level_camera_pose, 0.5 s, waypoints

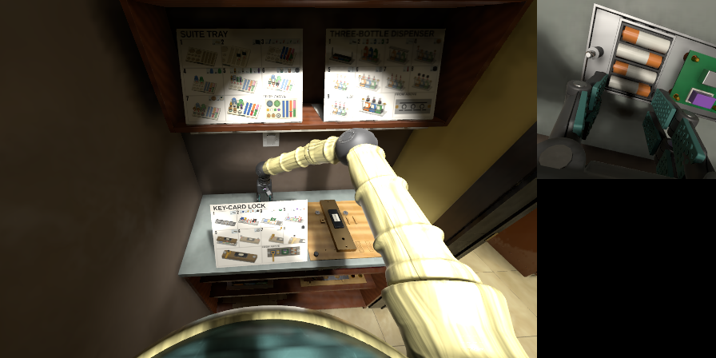R -23 794 730, 0 100 0, -100 0 -5, 55. Base. Camera 844, 0 65 76, 100 0 0
R494699432500600500400500495055 B500500500

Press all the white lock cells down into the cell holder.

R494698427500600501400500495011
